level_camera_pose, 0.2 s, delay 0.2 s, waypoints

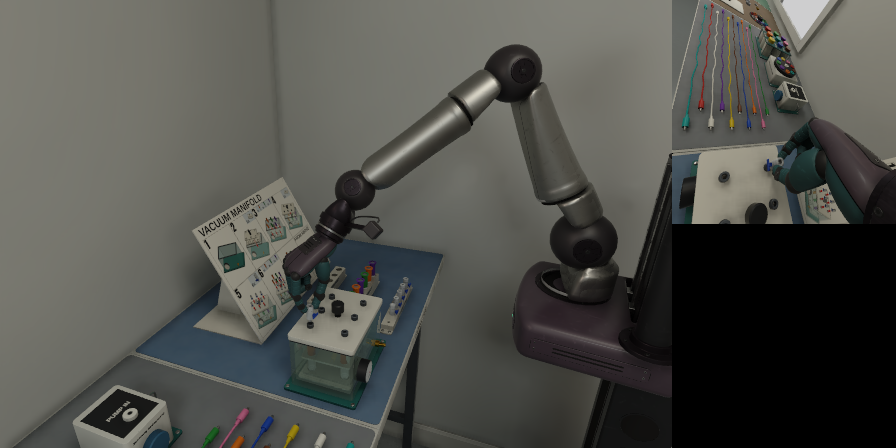R -59 468 711, -1 100 0, -86 -1 -51, 2, tips 16 33 124, 16 57 125, 7 44 63, -10 42 56, -22 41 51. Base. Camera 643, 0 39 92, 100 1 0
R485617428499600500414499449002t500500500i500500500m500500500r500500500l500500500 B500500500

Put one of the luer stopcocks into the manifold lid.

R485620428500600498420498440000t501508497i501493498m500500501l501499501 B499500500
